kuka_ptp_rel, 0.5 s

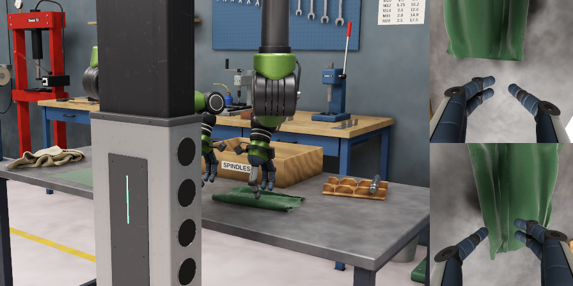R joints -33 -12 96 14 -111 30, 301 -61 53, 18 1 -98, 98 9 18, 44, tips 0 -31 146, 12 30 146, -12 30 147. L joints -21 -20 104 12 -110 25, 281 134 57, 19 1 -98, -98 -6 -19, 23, tips 0 21 146, 12 -19 146, -12 -19 146. Torso joints 839. Base. Camera -1011 -862 458, 79 59 -17, 60 -80 0

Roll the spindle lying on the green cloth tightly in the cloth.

R: PTP_REL {A1 -4.44, A2 0.91, A3 -1.50, A4 2.16, A5 1.33, A6 4.44}
R: GRIP(43.7)
L: PTP_REL {A1 4.61, A2 -2.25, A3 1.57, A4 -2.94, A5 0.15, A6 -6.25}
L: GRIP(23.0)
